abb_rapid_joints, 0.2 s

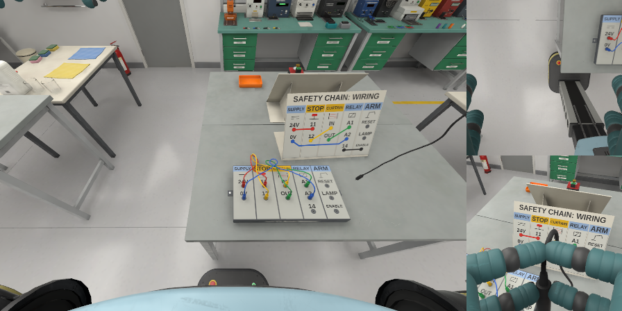R joints -3 55 71 114 94 -98 74, 373 -492 1364, 86 29 -42, 32 -95 0, 0, tips 19 -5 109, 19 7 109, -19 11 108, -19 -12 107. L joints 153 24 -138 53 -39 115 -74, 468 270 1469, 0 0 -100, 0 -100 0, 112, tips 19 66 131, 19 -66 131, -19 -66 131, -19 66 131. Torso joints 833. Base. Head 0 53. Camera 127 -1 1526, 61 0 -80, 0 -100 0
T_ROB_R: MoveAbsJ [-2.9,54.6,70.8,114.0,94.5,-98.0,74.3], vmax, fine, tool0;
T_ROB_R: g_MoveTo 0.0;
T_ROB_R: Set_thumb [18.6,-4.9,109.2];
T_ROB_R: Set_index [18.6,7.3,109.3];
T_ROB_R: Set_middle [-18.6,10.5,108.1];
T_ROB_R: Set_ring [-18.6,-11.7,107.3];
T_ROB_L: MoveAbsJ [153.3,23.7,-137.7,53.3,-38.6,114.6,-73.8], vmax, fine, tool0;
T_ROB_L: g_MoveTo 111.7;
T_ROB_L: Set_thumb [18.6,66.1,131.0];
T_ROB_L: Set_index [18.6,-66.1,131.0];
T_ROB_L: Set_middle [-18.6,-66.1,131.0];
T_ROB_L: Set_ring [-18.6,66.1,131.0];
Set_torso [833.3];
Set_base [0.0,0.0,0.0];
Set_head [0.1,52.7];

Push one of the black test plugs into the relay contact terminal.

T_ROB_R: g_MoveTo 0.5;
T_ROB_R: Set_thumb [18.6,1.7,104.3];
T_ROB_R: Set_index [18.6,-3.5,101.2];
T_ROB_R: Set_middle [-18.6,1.9,102.1];
T_ROB_R: Set_ring [-18.6,-3.7,102.2];
Set_base [0.0,0.1,0.0];
